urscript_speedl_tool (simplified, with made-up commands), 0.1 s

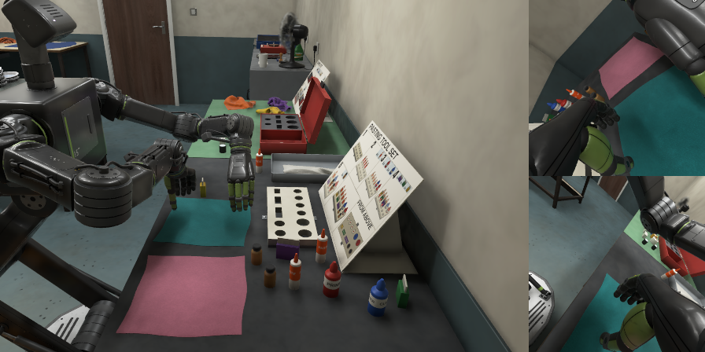R -247 550 960, 0 100 2, 0 -2 100, 62, tips 15 8 124, 21 85 126, 4 85 125, -13 87 121, -28 88 109. L -70 548 950, 4 100 -1, -1 1 100, 62, tips 15 -8 125, 21 -85 126, 4 -86 125, -12 -86 122, -28 -88 110. Base. Camera 620, 1 44 90, 100 -2 0

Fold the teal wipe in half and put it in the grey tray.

right: speedl(in_tool([0.000, -0.001, 0.050, 0.00, 0.00, 0.09]), a=5)
right: rq_move(90)
right: set_thumb([0.000, 0.000, 0.000])
right: set_index([0.000, 0.000, 0.000])
right: set_middle([0.000, 0.000, 0.000])
right: set_ring([0.000, 0.000, 0.000])
right: set_little([0.000, 0.000, 0.000])
left: speedl(in_tool([0.003, 0.001, 0.060, 0.00, 0.00, 0.00]), a=5)
left: rq_move(89)
left: set_thumb([0.000, 0.000, 0.000])
left: set_index([0.000, 0.000, 0.000])
left: set_middle([0.000, 0.000, 0.000])
left: set_ring([0.000, 0.000, 0.000])
left: set_little([0.000, 0.000, 0.000])
set_base([0.000, 0.000, 0.00])
